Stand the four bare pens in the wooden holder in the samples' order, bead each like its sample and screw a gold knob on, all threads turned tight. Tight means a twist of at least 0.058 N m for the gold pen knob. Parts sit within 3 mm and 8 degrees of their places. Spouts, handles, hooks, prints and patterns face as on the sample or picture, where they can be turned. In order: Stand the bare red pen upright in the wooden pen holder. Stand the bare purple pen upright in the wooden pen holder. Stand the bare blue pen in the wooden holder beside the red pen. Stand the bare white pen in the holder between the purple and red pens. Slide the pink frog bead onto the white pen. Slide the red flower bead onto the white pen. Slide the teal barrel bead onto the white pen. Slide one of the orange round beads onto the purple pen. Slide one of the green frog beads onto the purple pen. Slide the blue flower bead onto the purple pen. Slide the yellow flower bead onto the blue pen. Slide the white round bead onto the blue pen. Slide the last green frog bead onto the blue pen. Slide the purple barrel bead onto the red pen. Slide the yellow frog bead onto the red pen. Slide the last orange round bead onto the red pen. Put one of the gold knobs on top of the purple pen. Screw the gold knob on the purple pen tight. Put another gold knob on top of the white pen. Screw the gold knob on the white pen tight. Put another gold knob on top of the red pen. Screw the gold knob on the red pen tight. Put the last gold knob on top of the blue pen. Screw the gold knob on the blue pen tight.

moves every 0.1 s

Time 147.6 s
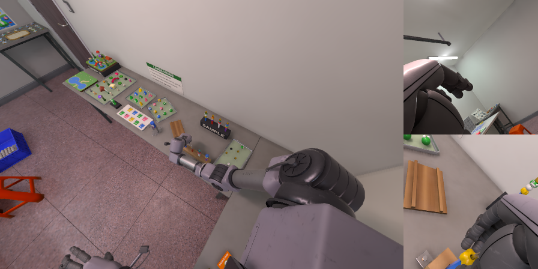C560 R469717354500600500525499597023t515528625i522565626m505567625r488543556l472540551e522645279 L405649216423561520558579481096t515512623i526395624m505394625r484394622l460398603e512648140

Rm500503500r500499505
Rm500501500r500499505l500499504
Rm500499500r500499505l500499504
Rr500499505l500499504
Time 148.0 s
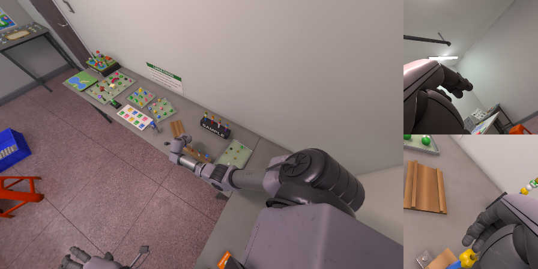C560 R469717354500600501525499597028t515525625i522568626m505568625r489541563l473538557e522645279 L405649216423561520558579481096t515512623i526395624m505394625r484394622l460398603e512648140

R500497500r500499504l500499503
R501492500t500501500
R504484498500499500500r500499501
R508475497500498500500l500500501
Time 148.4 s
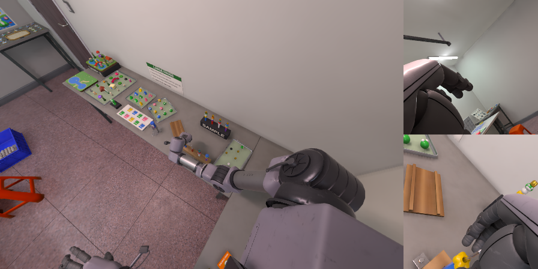C560 R470712354500600501525499597027t515526625i522568626m505568625r489540566l473538559e524646277 L405649216423561520558579481096t515512623i526395624m505394625r484394622l460398603e512648140

R517470493499497500500
R526468491500496500500
R535473487500494500500i500499500
R542482484500494500500
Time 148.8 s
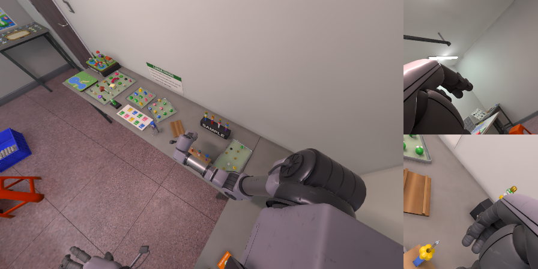C560 R482700349500600501518499598027t515526625i522568626m505568625r489540566l473538560e536651271 L405649216423561520558579481096t515512623i526395624m505394625r484394622l460398603e512648140

R546490483499493499500
R547497483499493499500
R547502483500494500500
R548506482500494500500
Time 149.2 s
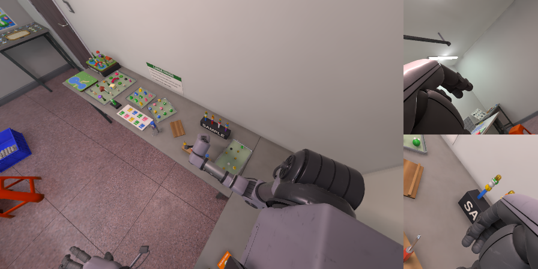C560 R501699342500600500509500600027t515526625i522568626m505568625r489540566l473538560e557654263 L405649216423561520558579481096t515512623i526395624m505394625r484394622l460398603e512648140

R547509482500494500500
R547511482500493500500
R546513483500493500500
R546516483499494500500
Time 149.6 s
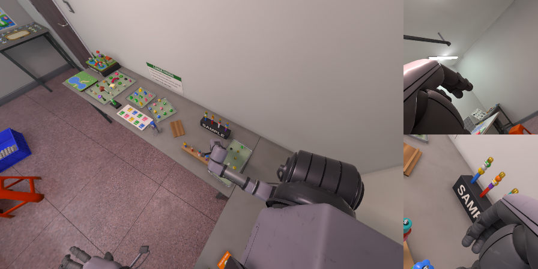C560 R521704335500600500499500600027t515526625i522568626m505568625r489540566l473538560e580650257 L405649216423561520558579481096t515512623i526395624m505394625r484394622l460398603e512648140

R545518483499494500500
R543520484500494500500
R542523485500494500500
R540526485500493500500
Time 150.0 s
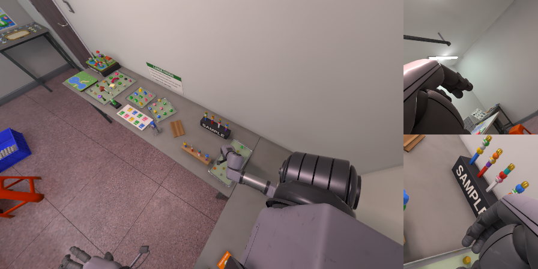C560 R539712328500600500490500599027t515526625i522568626m505568625r489540566l473538560e600641254 L405649216423561520558579481096t515512623i526395624m505394625r484394622l460398603e512648140

R535529487500494500500
R529532489500494500500
R520529492500495500500
R511523496500496500500
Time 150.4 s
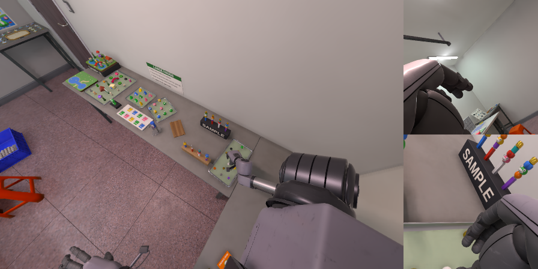C560 R549725324500600500481500598027t515526625i522568626m505568625r489540566l473538560e607637253 L405649216423561520558579481096t515512623i526395624m505394625r484394622l460398603e512648140

R505514498
R501505500
hold
R500500500
hold
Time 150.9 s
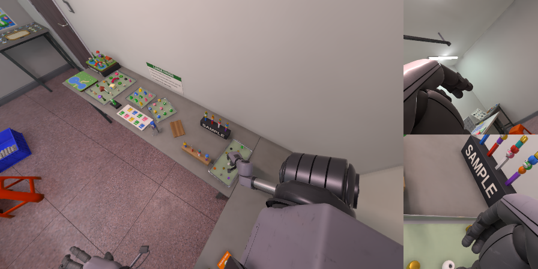C560 R550727323500600500481500598027t515526625i522568626m505568625r489540566l473538560e607637253 L405649216423561520558579481096t515512623i526395624m505394625r484394622l460398603e512648140

R499502500
R500507500
R499513500
R499520500
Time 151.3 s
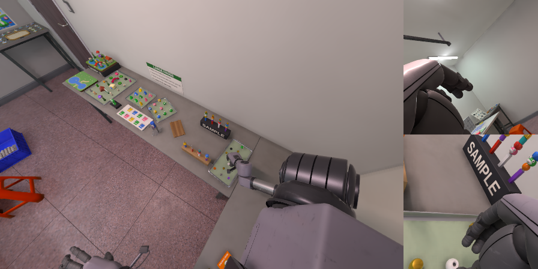C560 R550731323500600500481500598027t515526625i522568626m505568625r489540566l473538560e605638253 L405649216423561520558579481096t515512623i526395624m505394625r484394622l460398603e512648140

R499522500
R500522500
R500517500
R500511500
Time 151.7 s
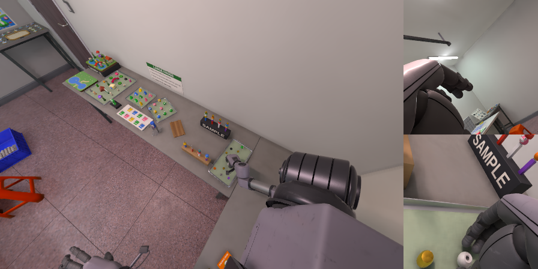C560 R550739323500600500481500598027t515526625i522568626m505568625r489540566l473538560e600641254 L405649216423561520558579481096t515512623i526395624m505394625r484394622l460398603e512648140

R500506500
hold
hold
Rt500503500i500496500m500498500
Rt500506500i499493500m500495500
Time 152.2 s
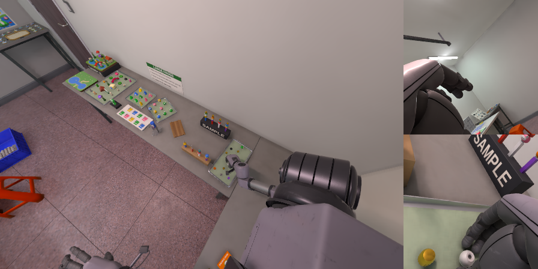C560 R550740324500600500481500598024t515527625i522566626m505567625r489540566l473538560e599642254 L405649216423561520558579481096t515512623i526395624m505394625r484394622l460398603e512648140

Rt500506500m500495500
Rt500506499i499492499m500495500
Rt500506499i499492499m500495500
Rt500503500m500495500
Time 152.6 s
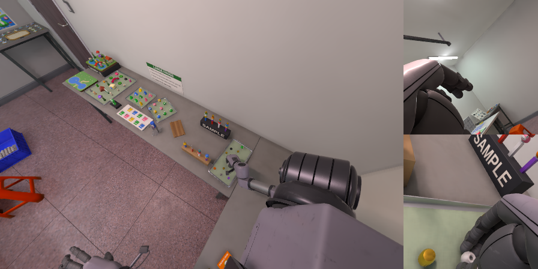C560 R550740324500600500481500598013t515532625i521558626m505561626r489540566l473538560e599642254 L405649216423561520558579481096t515512623i526395624m505394625r484394622l460398603e512648140

Rt500502499i500498499m500499499
Rt501508497i500497498m500498498r500500499l500500499
Rt501513496i500496498m500497498r500500497l500500497
Ri500494498m500496498
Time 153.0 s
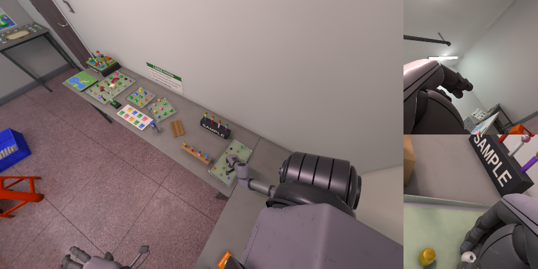C560 R550740323500600500481500598011t515533624i521558625m505561625r489540564l473538558e599642254 L405649216423561520558579481096t515512623i526395624m505394625r484394622l460398603e512648140

Rm500495498r500500497
Rr500500497l500500498
Rl500500498
Rt502511497r500500497l500500498
